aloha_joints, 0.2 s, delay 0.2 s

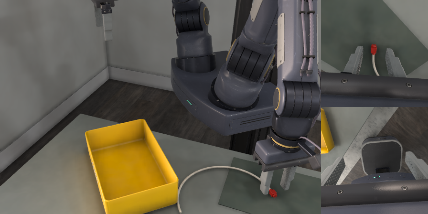R joints -47 39 -10 63 -9 91 39, 440 43 268, 0 0 -100, 0 -100 0, 110. L joints 45 8 -25 113 -6 42 21, 175 526 35, 0 0 -100, 100 -8 0, 40. Torso joints 412. Camera 600 947 581, -29 -79 -53, -94 34 0
[0.779, 0.141, -0.429, 1.968, -0.108, 0.732, 0.363, 0.37, -0.813, 0.684, -0.172, 1.102, -0.165, 1.589, 0.683, 1.00, 0.412]

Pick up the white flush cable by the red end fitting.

[0.788, 0.162, -0.431, 1.980, -0.091, 0.700, 0.359, 0.37, -0.813, 0.684, -0.172, 1.102, -0.165, 1.589, 0.683, 1.00, 0.412]
